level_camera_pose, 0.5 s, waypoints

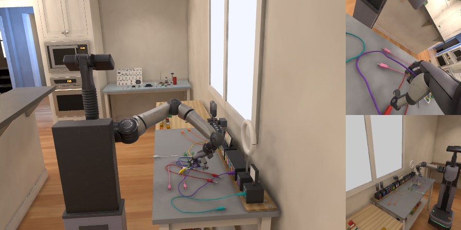R 104 687 1277, 1 100 0, -88 0 48, 32, tips 13 9 91, 13 70 91, 5 37 62, -9 34 56. Base. Camera 1582, -1 29 96, 100 4 0
R526672569501600500412500548032t500500500i500500500m500500500r500500500 B500500500

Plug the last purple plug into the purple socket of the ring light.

R526672569500600500412500548032r501501499
